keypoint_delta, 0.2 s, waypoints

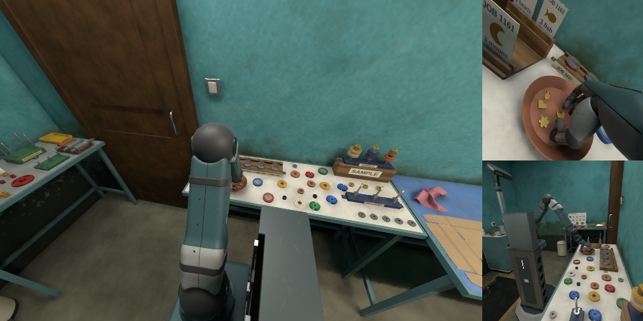R -33 695 628, -6 100 2, 21 0 98, 12, tips 17 27 106, 17 66 108, 7 43 74. Base. Head -79 39. Camera 1497, 0 63 77, 100 0 0

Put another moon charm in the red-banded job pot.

R500500500502500507498500493t501505500i501495500m500500500 B500500500 E500500
